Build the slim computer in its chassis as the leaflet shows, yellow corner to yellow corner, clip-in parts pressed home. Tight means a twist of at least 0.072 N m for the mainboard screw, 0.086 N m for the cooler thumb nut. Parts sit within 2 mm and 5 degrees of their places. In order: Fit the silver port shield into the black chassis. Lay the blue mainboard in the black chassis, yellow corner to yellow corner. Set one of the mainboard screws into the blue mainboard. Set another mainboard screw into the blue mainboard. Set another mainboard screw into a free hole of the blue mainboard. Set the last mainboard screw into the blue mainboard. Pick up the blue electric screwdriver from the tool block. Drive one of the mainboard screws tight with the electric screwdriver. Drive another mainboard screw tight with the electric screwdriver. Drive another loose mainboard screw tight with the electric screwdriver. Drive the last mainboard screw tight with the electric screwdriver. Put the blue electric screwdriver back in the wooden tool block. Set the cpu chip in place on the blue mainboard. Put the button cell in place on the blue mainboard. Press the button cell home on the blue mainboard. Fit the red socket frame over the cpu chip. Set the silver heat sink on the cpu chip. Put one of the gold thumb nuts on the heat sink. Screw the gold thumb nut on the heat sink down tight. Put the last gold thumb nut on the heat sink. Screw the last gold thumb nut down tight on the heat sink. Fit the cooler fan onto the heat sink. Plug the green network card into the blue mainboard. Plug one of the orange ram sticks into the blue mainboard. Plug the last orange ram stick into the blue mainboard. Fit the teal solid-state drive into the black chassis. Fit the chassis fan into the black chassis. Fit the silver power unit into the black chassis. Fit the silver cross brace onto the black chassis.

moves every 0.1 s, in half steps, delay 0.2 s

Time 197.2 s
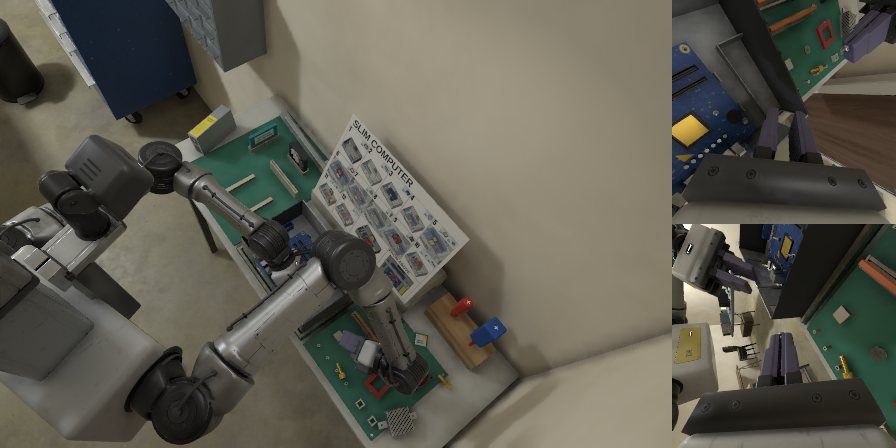C563 R522780313426544551554584507001e517701331 L500782338551573454484455412017e409745404

R491494505e502502499 L534490463531520436500e500554473
R500498500501500502500 L537488463534516433500e500564466
L534490465536512437500e502556466
R500500500 L525490471529508448500e503542470
L517492480523504462500e504528478
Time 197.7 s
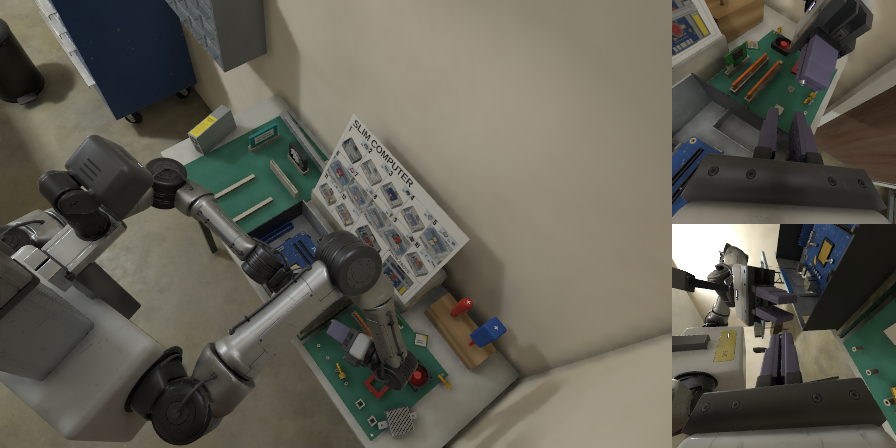C563 R516776317420526555538592511001e519699329 L509780329576549457453495412017e410756399

L509496489513502478500e502514487
hold
hold
hold
hold
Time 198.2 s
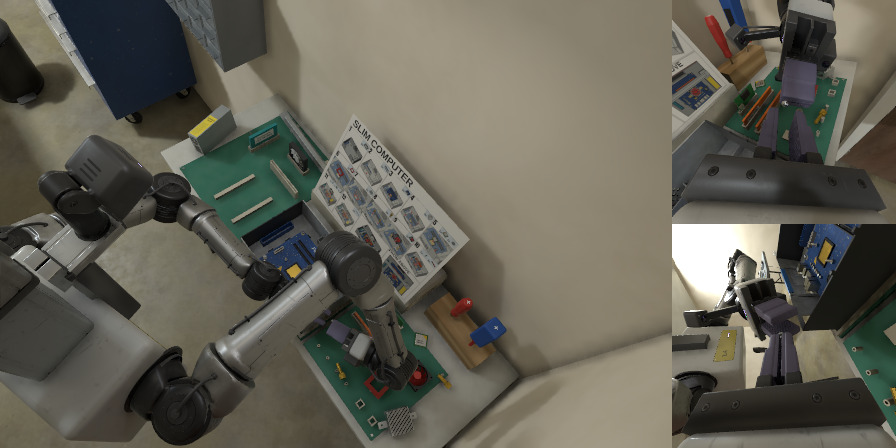C563 R516776317420526555538592511001e519699329 L513778323587528460453529417017e411762394

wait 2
L509502498500498500500
L518506493
L519504491500498500500
L512500492
L506500498
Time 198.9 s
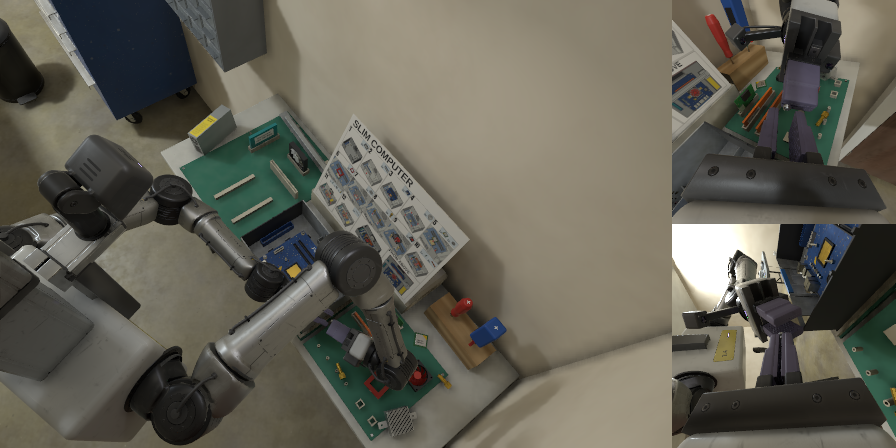C563 R516776317420526555538592511001e519699329 L516779322588528461454529416017e412762393

hold
hold
hold
L500500500500500500495
hold
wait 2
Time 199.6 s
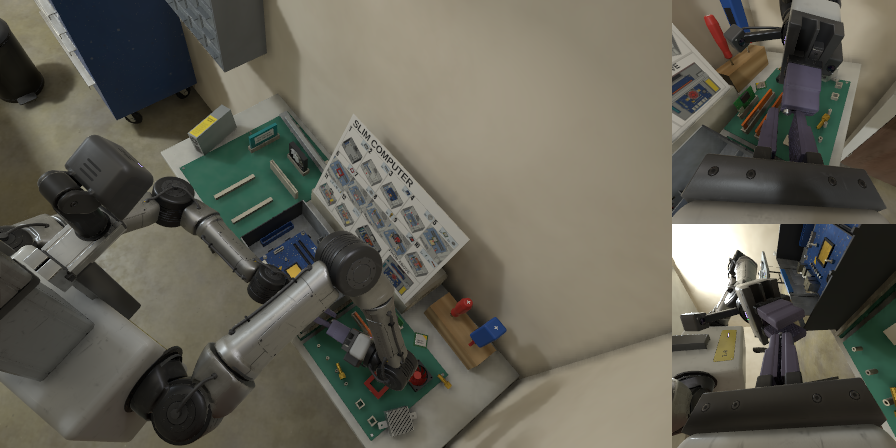C563 R516776317420526555538592511001e519699329 L517779322588528462454529416017e413762391

L500500500500500500497
hold
L500500500500500500497
hold
hold
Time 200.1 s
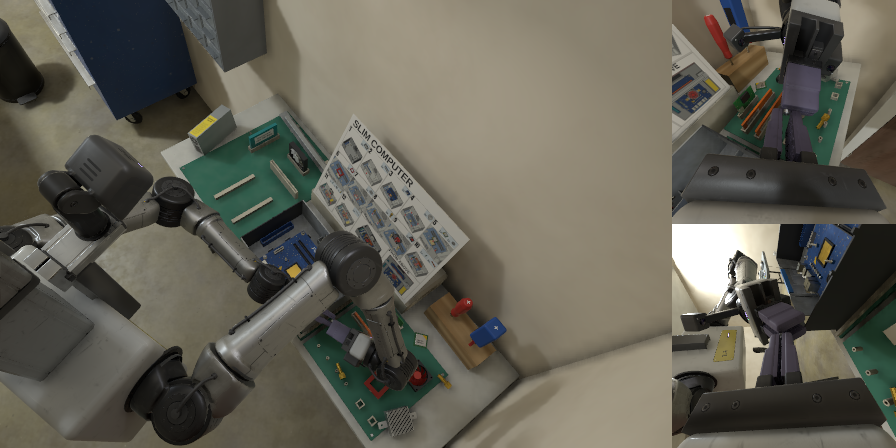C563 R516776317420526555538592511001e519699329 L517779322588528462454529416009e413762391

hold
hold
hold
R500500500500500500513
hold
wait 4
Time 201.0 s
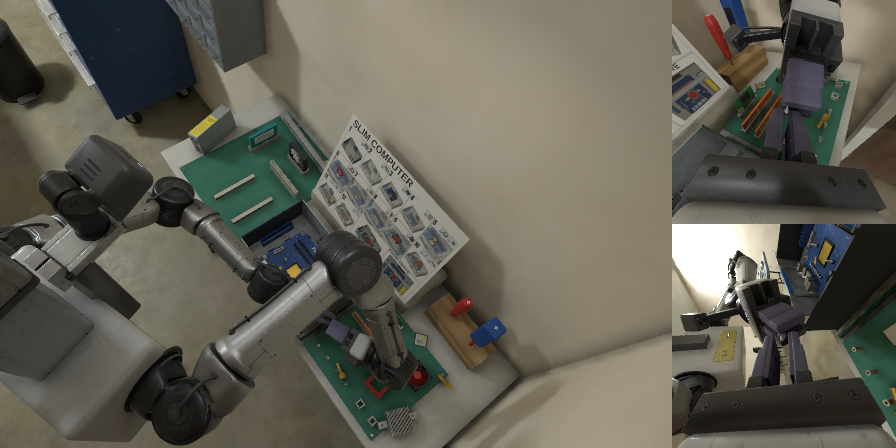C563 R516776317420526555538592511014e519699329 L517779322588528462454529416008e413762391

R508498493500500497500e508492488 L490500506498500501500
R524492482502498496500e522478468 L469500519494498505500
R530486474508494482500e521464463 L451498532482492516500
R520484472515486463500e503454479 L442496540464484531500
R508486472521478448500e485446495 L440496544452476542500
R502486475523472441500e471454512 L440494547446472544500
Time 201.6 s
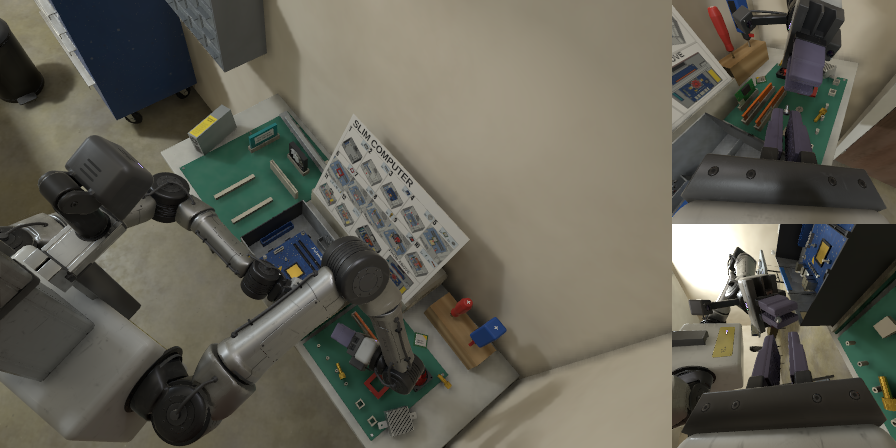C563 R520774314421529554543589514014e522695324 L511778325587530462455522414008e408763395

R500486476523468441500e462458523 L440494544444470546500
R500486476520466443500e463456516 L440494544447468546500
R500486476518462445500 L440494544450466546500
R502486475517458446500 L442494546450462546500
R500486473515454450500 L442494546452460545500
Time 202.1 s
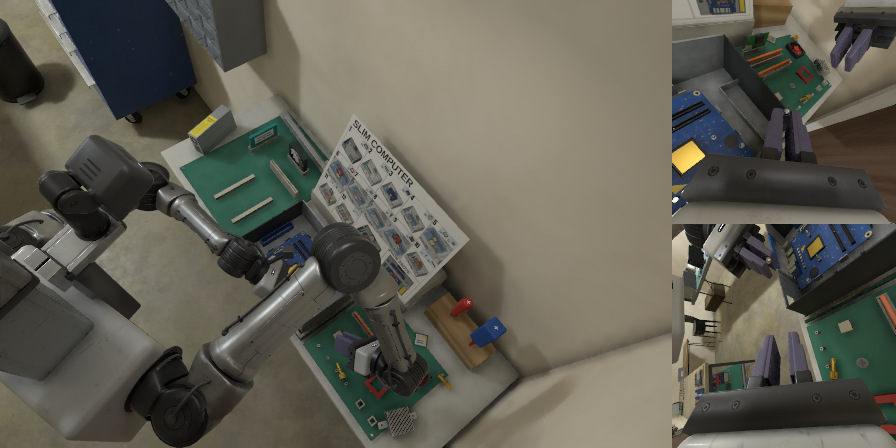C563 R521771308429555545571558541014e515683326 L497777336582545465477470408008e394765404

R500486473513452451500 L440494547453456544500
R502484475510448454500e456456507 L440494544455454542500e453518507
R503484473506446455500e454458505 L440492544455452542500e457516506
R503486476504452462500 L442492546457450542500
R501488483502462472500 L440492547460448543500
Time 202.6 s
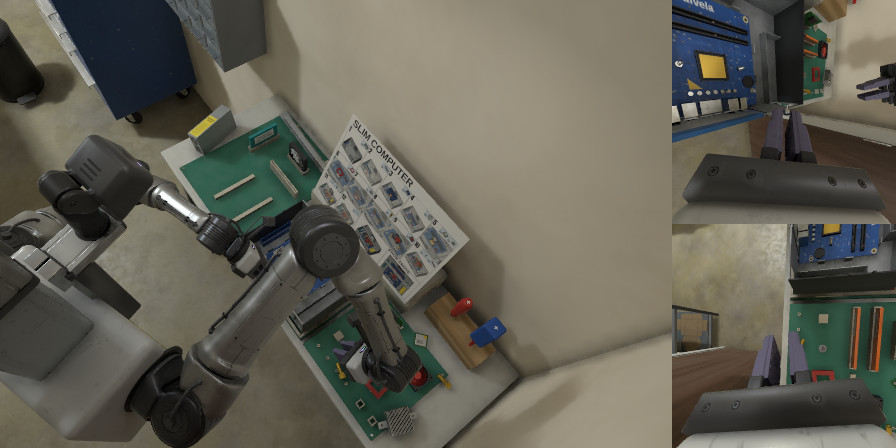C563 R522767300448581528562513578014e505671328 L479775349571563469533431435008e381768407

R501492489501476483500 L440494547463446540500
R500498494499488493500 L440494547465444539500
L442492546466442537500
R501500502500500500500 L440492547466440537500
L440492547469438538500
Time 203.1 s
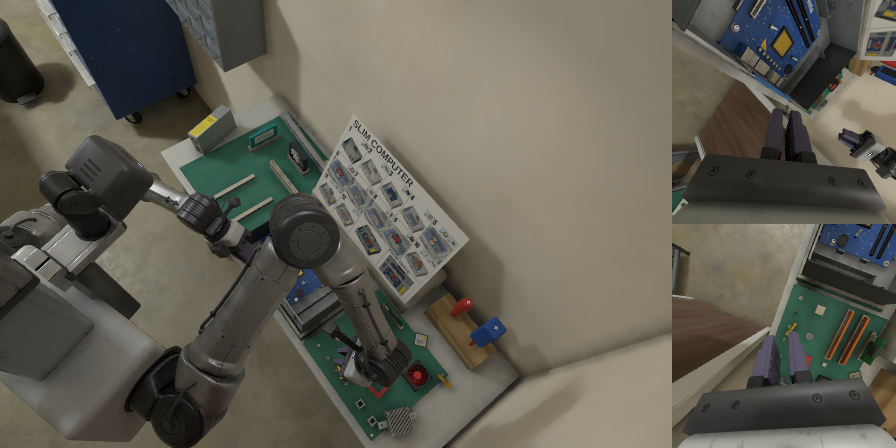C563 R522764296461591516538500593014e497665329 L463773361559577475577437488008e371769410

R500500500 L442492546472438535500
L442492546474436534500
L440492547476434534500
L439492545479432534500
L440492547481432533500
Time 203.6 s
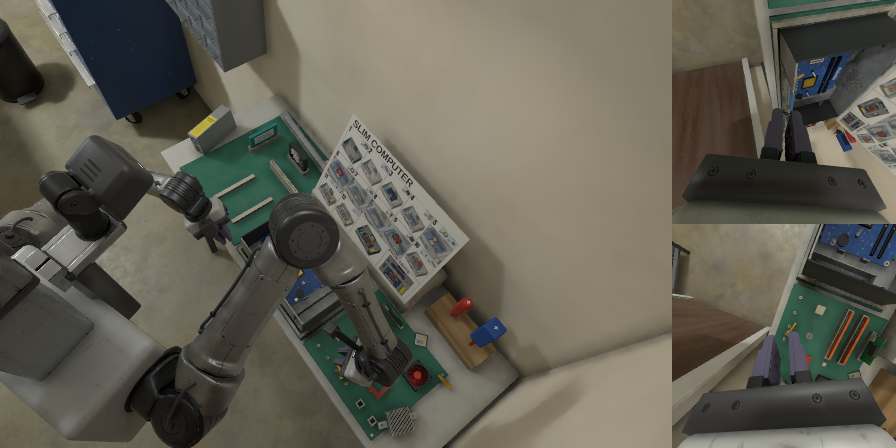C563 R522764296461591516538500593014e497666329 L447771373544587481582469548008e360767413

L440492547484430530500e455472515
L437492547485430529500e449456521
L437490547488428529500e446438526
L437490547490428528500e444432524
L439490548494426527500e445436519
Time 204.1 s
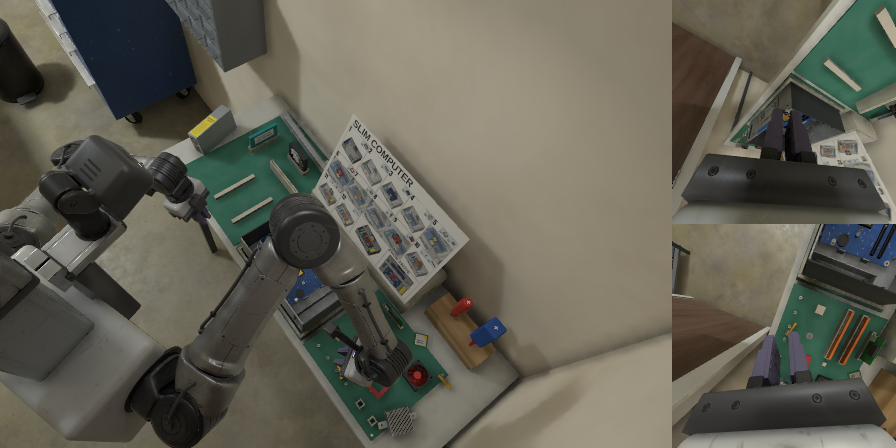C563 R522764296461591516538500593014e497665329 L431769385528595488541499591008e349760416

L437490547495426525500e447440512
L439490545500426524500e448442508
L439490545501426523500e449442505
L446492542503434519500e456448501
L457492532502448514500
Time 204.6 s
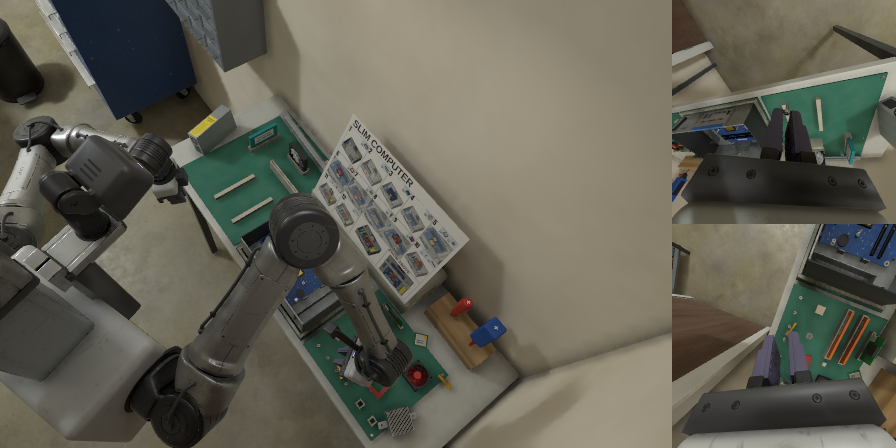C563 R522764296461591516538500593014e497665329 L414766397511599496475507597008e334744421

L472494519502466509500
L488498508
L498500501501496502500
hold
hold
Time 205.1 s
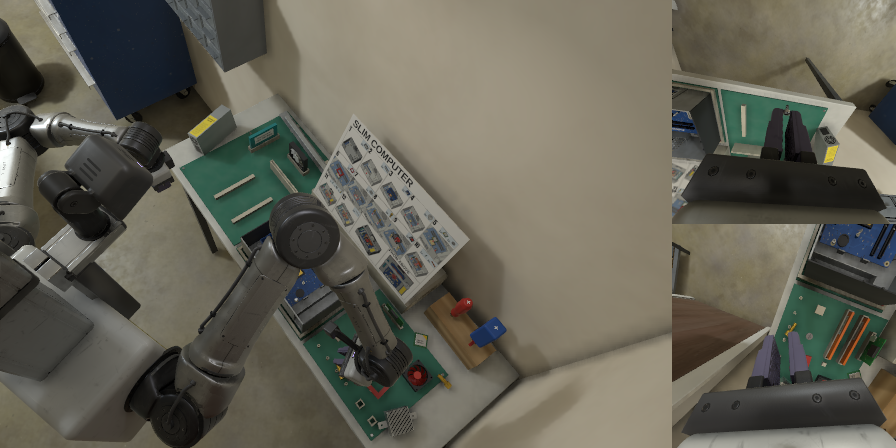C563 R522764296461591516538500593014e498665329 L405765404501600500438501579008e326736420

B500500495
B500500481
B500500463
B500500449
B500500443
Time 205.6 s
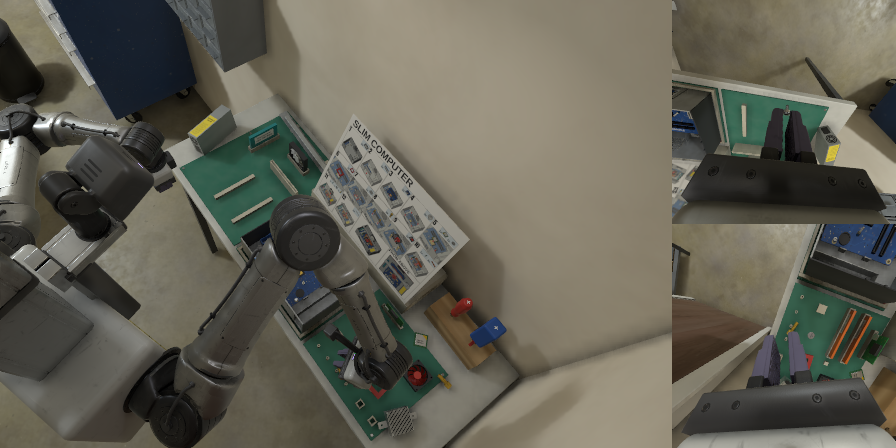C563 R522764295461591516539500592014e498665327 L406765404500600500439500579008e330737422

L500500500 B500500448
B500500460
B500500480
hold
hold
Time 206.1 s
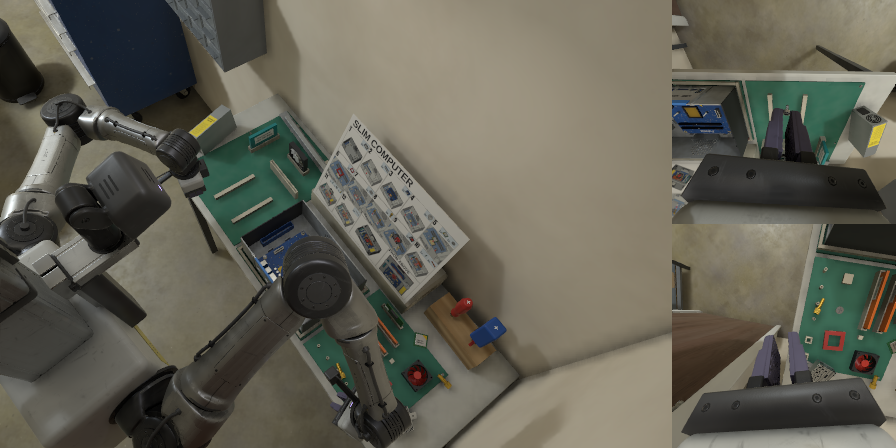C563 R521764273465591523554500584014e503665309 L426765400500600500454500589008e354737432

hold
hold
hold
hold
L525508492503498497500
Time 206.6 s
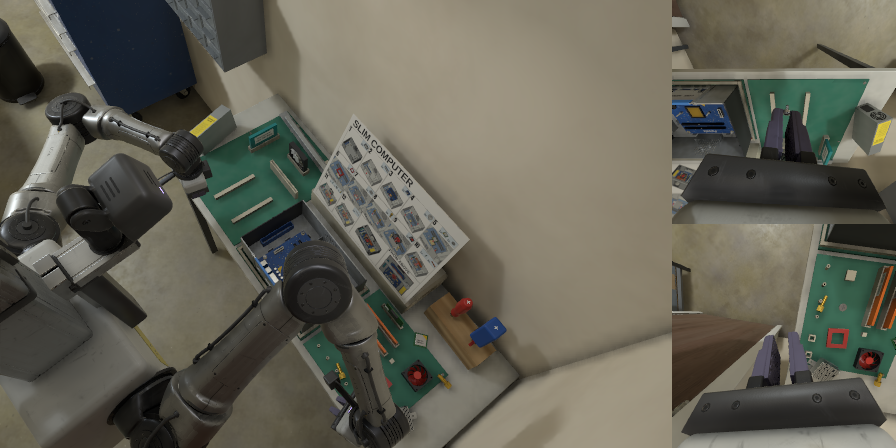C563 R521764271465591524556500583014e503665308 L428765400500600500456500590008e355737432

L552518481508494493500
L583530468509492489500
L599534464511490488500e597512495
L608538462512490487500e606506490
L609536464512490484500e605514480
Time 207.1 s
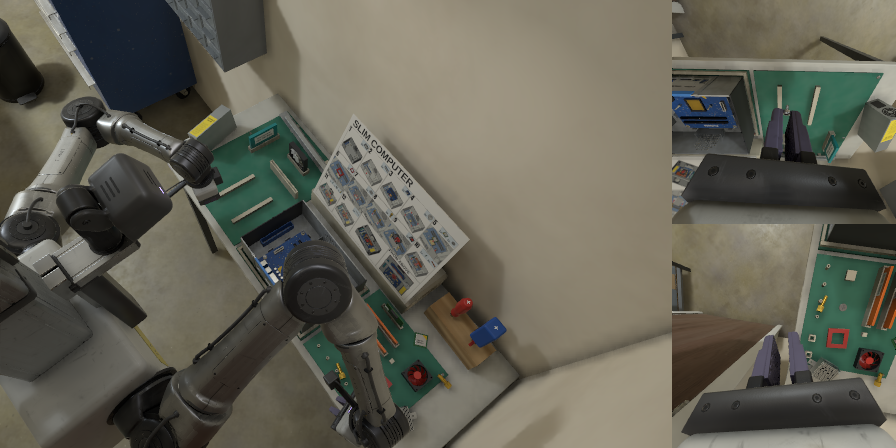C563 R521764271465591523556500583014e503665308 L437768397504600504453498588008e365740432

L608538459512490484500e601530470
L609538458512490484500e600528463
L608538459512490484500e596526459
L609538461511490482500e593524454
L609538461511490482500e589522449
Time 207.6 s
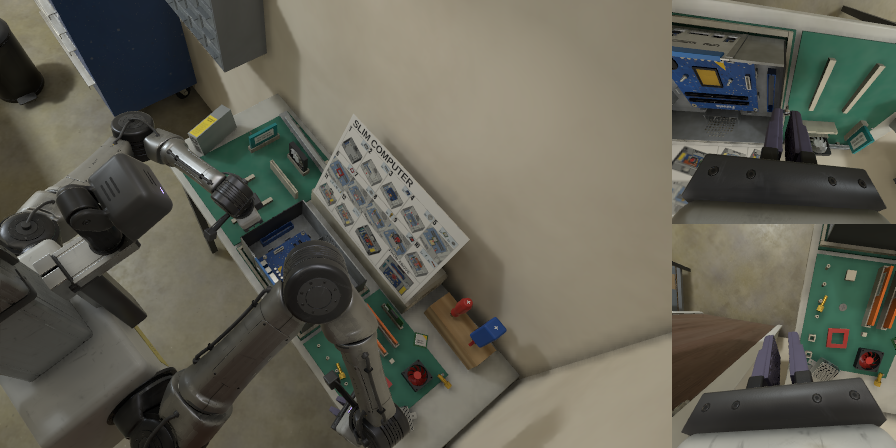C563 R521764271465591523556500583014e503665308 L463777388514598515445495583008e392745426

L611536460511490482500
L609536461511490482500
L609538461510490484500
L608538462510490484500
L608536462510492481500
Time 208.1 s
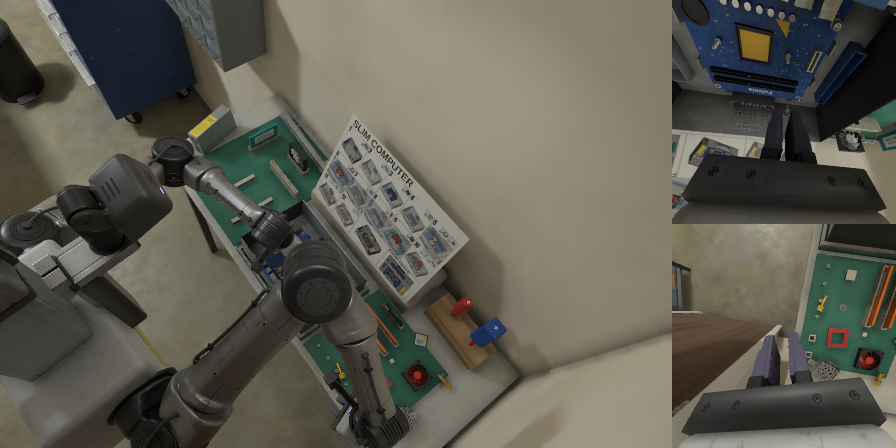C563 R521764271465591523556500583014e503666308 L494788376527592528436496577008e416751412

L600536463510492481500
L584540469508494485500
L552544481505496490500
L522544494
L504532502
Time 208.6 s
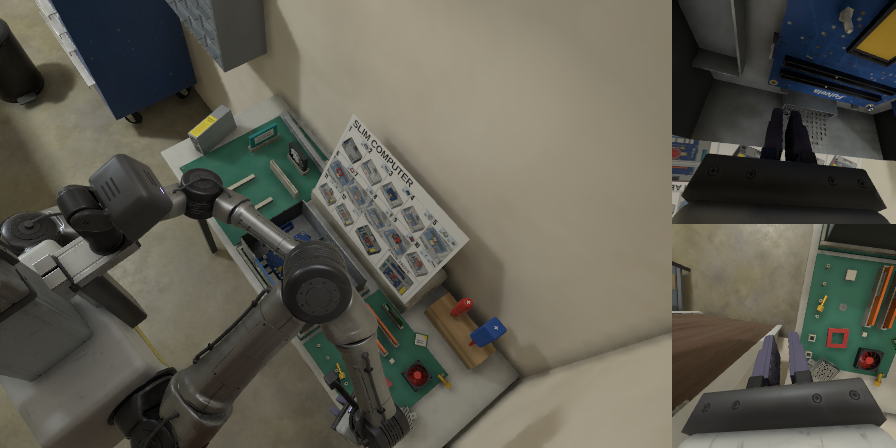C563 R521764271465591523556500583014e503666308 L520798367537585538430499571008e433755392

hold
hold
hold
hold
hold
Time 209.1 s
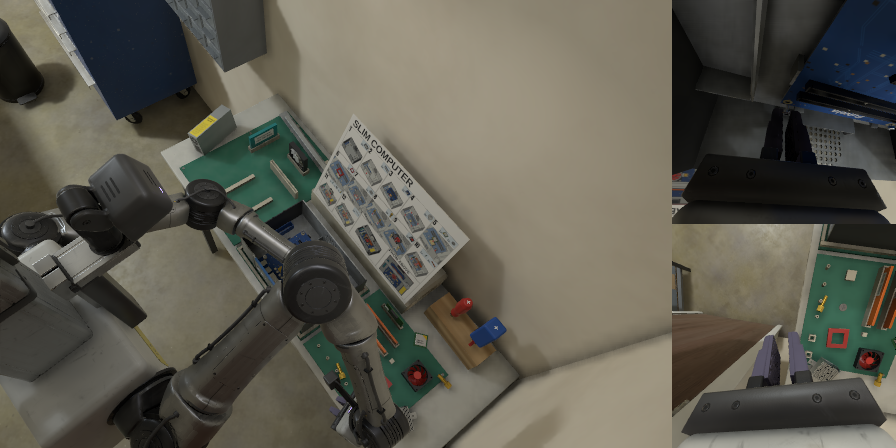C563 R521764271465591523556500583014e503666308 L523804366539584539429500571008e434758388

hold
L501502502
L501506502
L500512500
L500514500
L500510500
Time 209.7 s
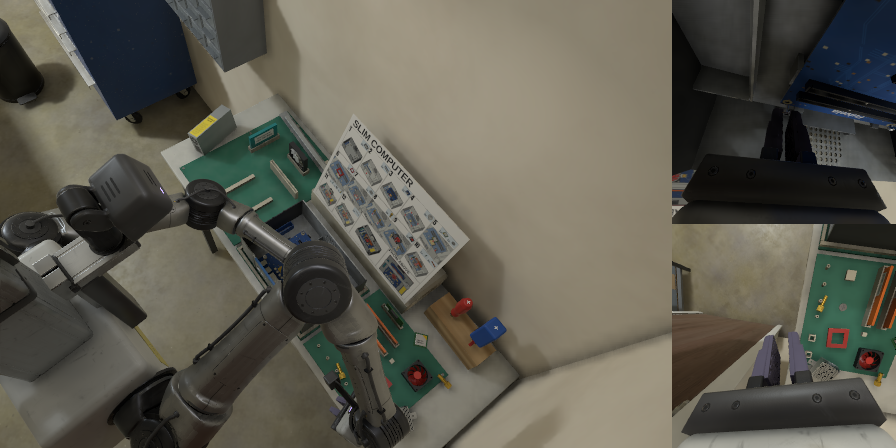C563 R521764271465591524556500583014e503666308 L523805366539584539429500571008e434759388

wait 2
L499506498
hold
L497506497
hold
L496506498
L497500503
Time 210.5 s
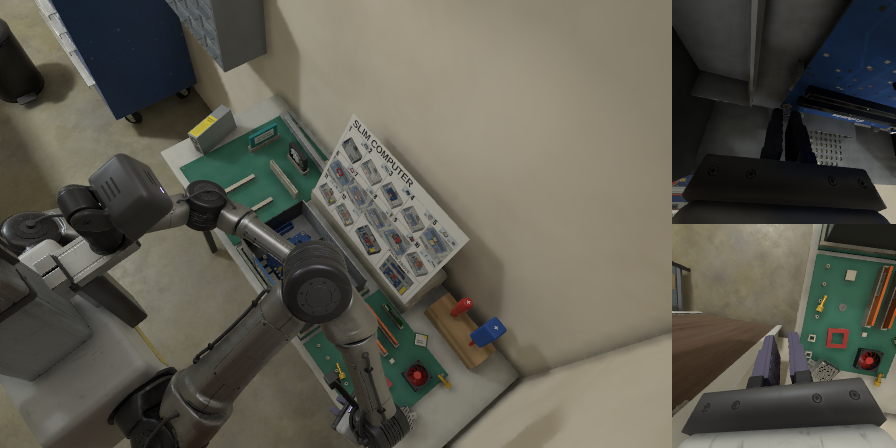C563 R521764271465591524556500583014e503666308 L523806366539584539429500571008e434759388

hold
L498500504
hold
hold
hold
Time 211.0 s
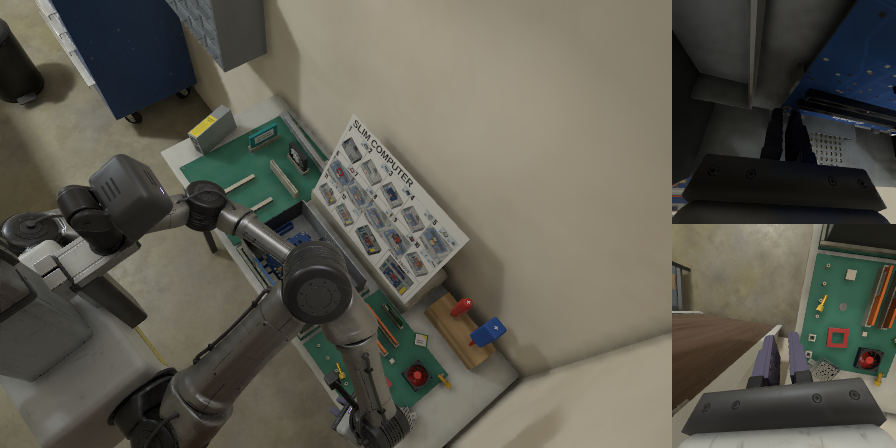C563 R521764270465591523556500583014e503666308 L523806366539584538430500571008e434759388

L498504504
L501504504
L501506504
L504506505
hold
L504506502
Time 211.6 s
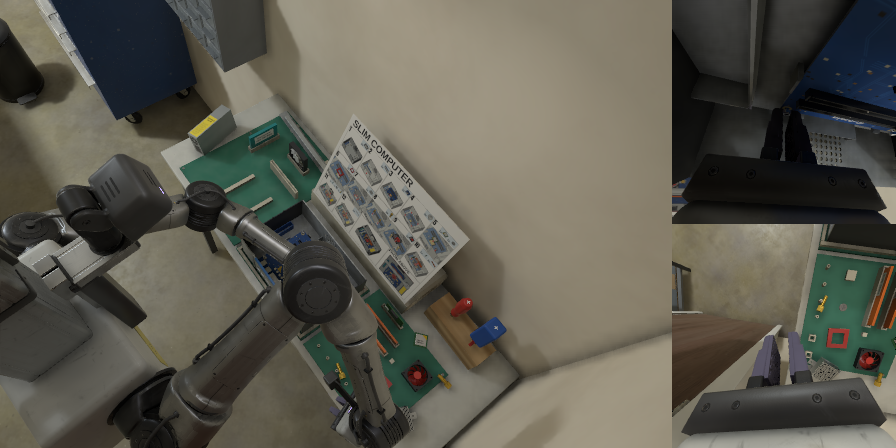C563 R520764271465591523556500583014e503665308 L523806366539584538430500571008e434759388

L503506500
hold
hold
hold
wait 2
L500504500
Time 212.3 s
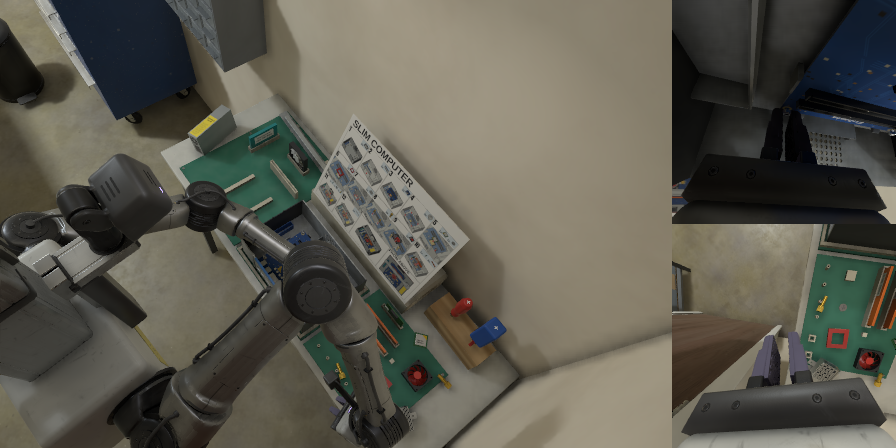C563 R520764271465591524556500583014e503666308 L523806366538584539429500571008e434759387

hold
hold
hold
L500500500
hold
hold
hold
L500500500500500500504
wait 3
R501492502500494497540 L500492500
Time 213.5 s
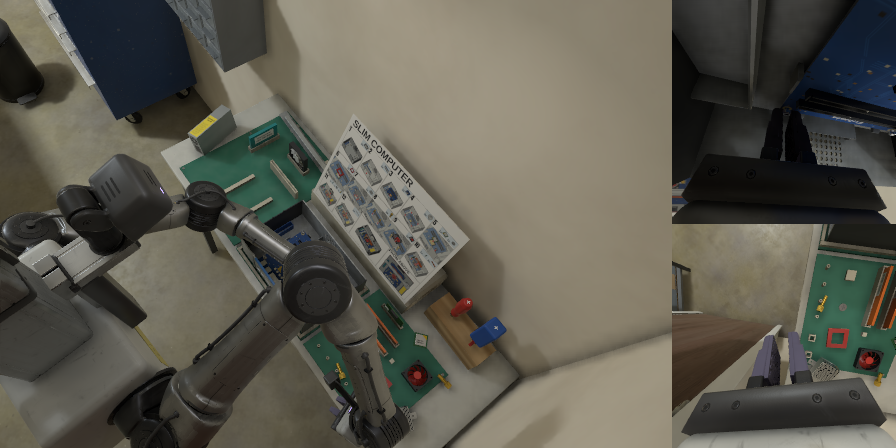C563 R521764271465591524556500583014e503665308 L523806366539584539429500571009e434760387

R505474503505478490540 L498472501
R517458507510460484540 L495448504502508496500
R536456517512444477540 L487428506505526485500
R555464527512434474540e472468492 L478416511510544475500e452468582
R573480538510428475540e488482489 L469410516516556467500e435464593
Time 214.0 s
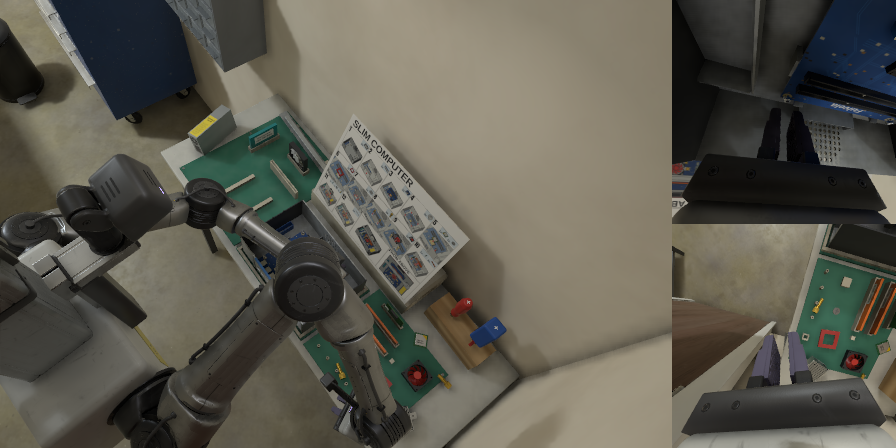C563 R522759271468592522543494590014e499661308 L523801366540583538431500572012e434758390

R585492540509428477500 L465410515523560462500e426464591
R592498542509428477500e513514502 L462410512528560459500e422464584
R593500543507428478500e516530518 L461412513532558461500e421460574
R596502546506426479500e518546532 L458418515535554464500e422460565
R596502546504426480500e521550530 L461430513533546468500e428464552
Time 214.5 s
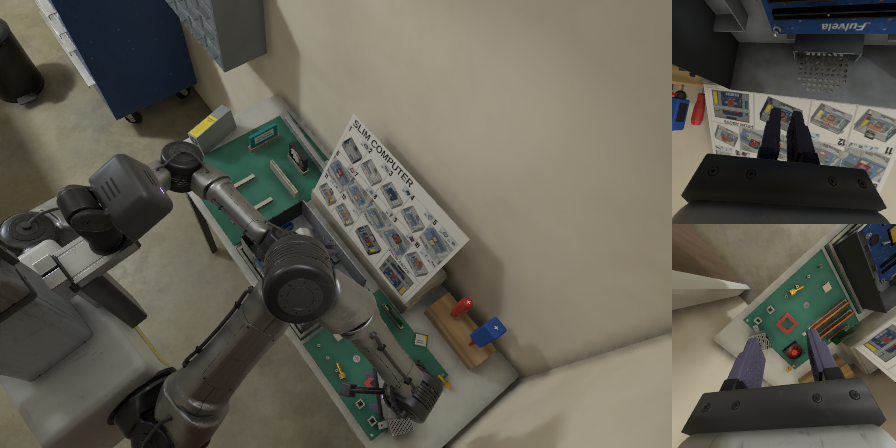C563 R541754280477597513478482596057e497658307 L515778369576561522472500596012e417749412

R596502546501426480500e522554528 L471454509524532479500
R596500544500424482500e527550519 L480470504518522484500
R596500544498424483500e530556516 L481472506518520487500
R596502544497426487500e533556508 L473464508524524485500
R595504545495426488500e536564505 L459452514537534478500
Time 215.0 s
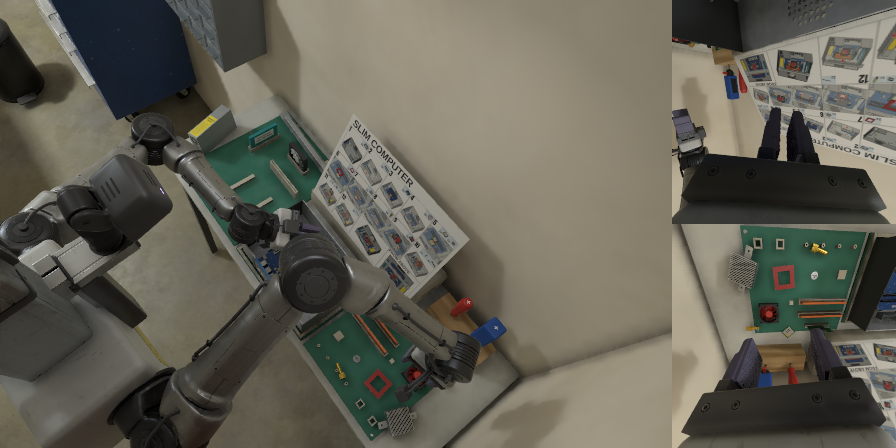C563 R564754291487599505425487565061e503671313 L506763372592538505504479598012e401741424

R595502545495424488500e540560494 L451448516544540475500
R595502545492424488500e545560485 L454456514543536479500
R595502542489426491500e548572479 L464466510534528484500
R589502539489430494500 L478478506522518489500
R582502537490436495500 L485486505515512493500
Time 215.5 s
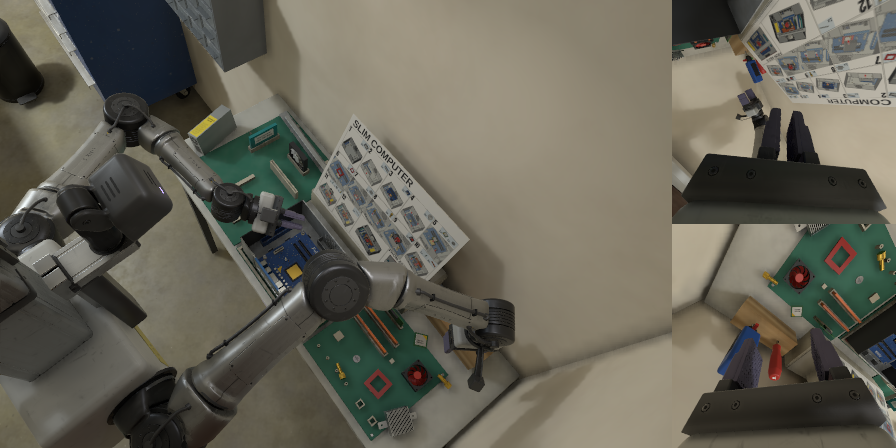C563 R591754305499600495400499495061e513686313 L496751375597521485524446580012e386731431

R567502529490448495500 L478484506522516492500
R552502521492462497500 L467478510533522490500
R532502515496476498500 L455474515544528486500
R512504505499488498500 L451474516552534484500
R503502500 L455480512548530488500
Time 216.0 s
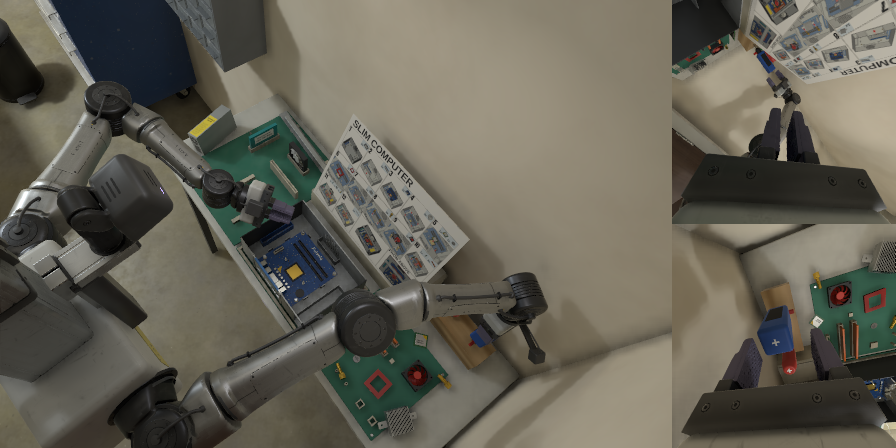C563 R610754313508599487416500446061e527705301 L489745377595517473531427561012e377725433

L468486512535520491500
L477492507524516495500
L478494506524516495500
L484494506519512497500
L491498505
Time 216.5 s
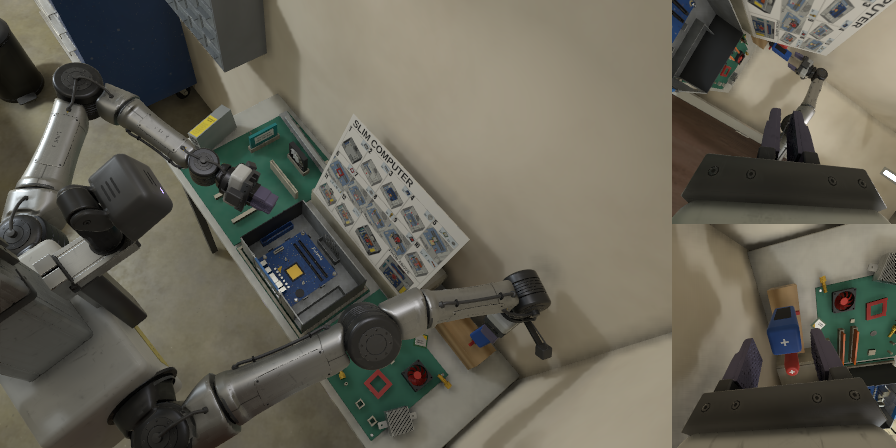C563 R612754314509599487419500442061e529707298 L479741380589520459532408523012e366713434

L500500500503500500500
hold
L500500497500500500500
L498500501
L484498506516510497500
